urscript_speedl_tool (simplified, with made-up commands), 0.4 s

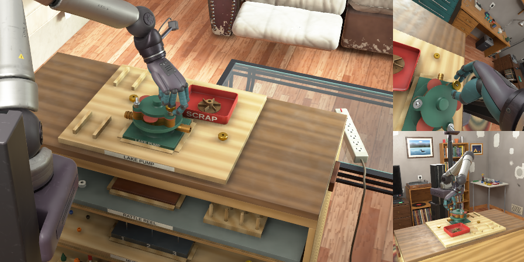R -33 973 1419, -8 99 6, 77 10 -63, 29, tips 15 25 124, 24 69 126, 7 69 125, -10 41 66, -22 39 60. Camera 1107, 2 60 80, 100 -3 0

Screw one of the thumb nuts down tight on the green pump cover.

speedl(in_tool([0.001, -0.001, 0.002, 0.03, -0.17, -1.90]), a=5)
rq_move(176)
set_thumb([0.000, -0.003, 0.002])
set_index([0.000, 0.000, 0.000])
set_middle([0.000, 0.000, 0.000])
set_ring([0.000, 0.000, 0.000])
set_little([0.000, 0.000, 0.000])
